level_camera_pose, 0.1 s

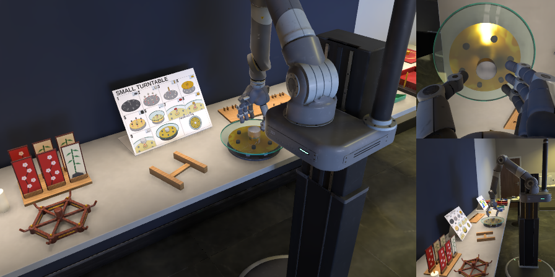R 173 839 1483, -2 100 4, -60 -5 80, 82, tips 0 -50 176, 30 49 177, 0 55 178, -30 50 177. Base. Camera 972, -2 53 85, 100 4 0
R543710621498600504440495580082t500500500i500500500m500500500r500500500 B500500500

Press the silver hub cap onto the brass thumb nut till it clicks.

R543700621498600504440496580078t500499500m500495501r500499501
